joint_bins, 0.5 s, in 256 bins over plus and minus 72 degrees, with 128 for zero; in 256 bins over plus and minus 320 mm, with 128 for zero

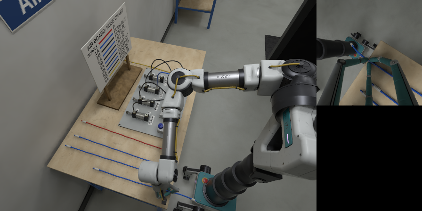R joints 76 -2 -111 95 92 -69 93, 327 175 863, -31 -1 -95, 95 4 -31, 6, tips 0 -11 199, 8 4 199, -8 4 199. Torso joints 496. Base. Camera 330 331 1841, 18 -53 -83, -95 -31 -1

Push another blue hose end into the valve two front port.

129 128 129 129 129 127 128 46 128 125 128 132 130 128 124 130 128 128 128 128 128
